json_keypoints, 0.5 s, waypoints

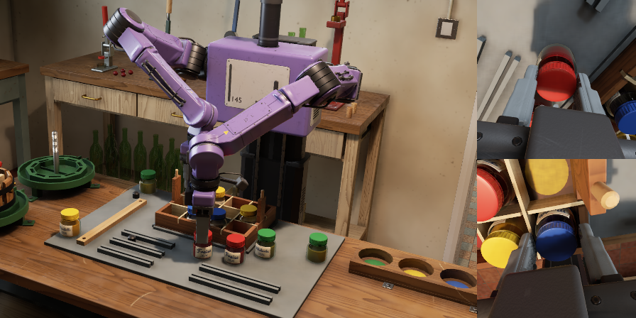R 367 -69 82, 0 0 -100, -4 -100 0, 51. L 600 58 73, 0 0 -100, -94 -34 0, 43. Base. Camera 1813 606 789, -87 -34 -36, -38 92 6
{"right": {"points": [366.8, -68.8, 202.0, 368.3, -33.8, 81.9, 365.1, -104.7, 82.1]}, "left": {"points": [600.2, 58.3, 192.9, 570.7, 47.5, 72.9, 629.8, 69.0, 72.9]}, "base": [0.0, 0.0, 0.000]}

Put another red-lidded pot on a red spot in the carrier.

{"right": {"points": [363.9, -87.9, 233.9, 365.2, -52.8, 113.8, 362.1, -123.6, 114.0]}, "left": {"points": [589.8, 63.8, 228.9, 565.2, 53.7, 108.9, 614.1, 74.0, 108.8]}}
